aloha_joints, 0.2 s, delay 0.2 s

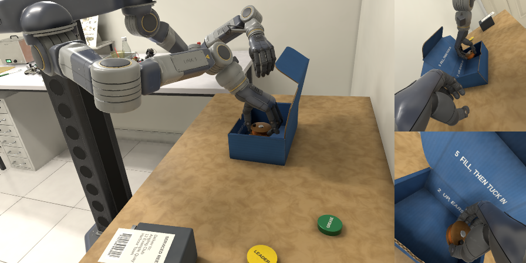R joints 22 83 -96 87 49 -67 68, 566 -31 832, -1 0 -100, 99 12 -1, 42, tips 15 15 124, 21 71 125, 4 73 125, -13 69 121, -28 90 109. L joints 61 53 -50 86 89 -90 -54, 497 260 895, 11 -24 -97, -42 87 -26, 23, tips 15 -28 124, 21 -66 126, 4 -66 126, -12 -66 121, -28 -68 109. Torso joints 484. Base. Camera 729 -799 1246, -38 80 -46, 92 37 -12
[1.064, 0.921, -0.864, 1.500, 1.562, -1.576, -0.934, 0.24, 0.015, -0.028, 0.124, 0.021, -0.066, 0.126, 0.004, -0.066, 0.126, -0.012, -0.066, 0.121, -0.028, -0.068, 0.109, 0.387, 1.448, -1.671, 1.522, 0.862, -1.167, 1.179, 0.43, 0.015, 0.015, 0.124, 0.021, 0.071, 0.125, 0.004, 0.073, 0.125, -0.013, 0.069, 0.121, -0.028, 0.090, 0.109, 0.484, 0.000, 0.000, 0.000]

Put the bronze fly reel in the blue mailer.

[1.064, 0.919, -0.865, 1.501, 1.561, -1.575, -0.934, 0.24, 0.015, -0.028, 0.124, 0.021, -0.066, 0.126, 0.004, -0.065, 0.126, -0.012, -0.066, 0.121, -0.028, -0.068, 0.109, 0.382, 1.366, -1.747, 1.483, 0.762, -1.091, 1.231, 0.28, 0.015, 0.032, 0.122, 0.021, 0.061, 0.123, 0.004, 0.067, 0.124, -0.013, 0.067, 0.121, -0.028, 0.090, 0.109, 0.485, 0.000, 0.000, 0.000]
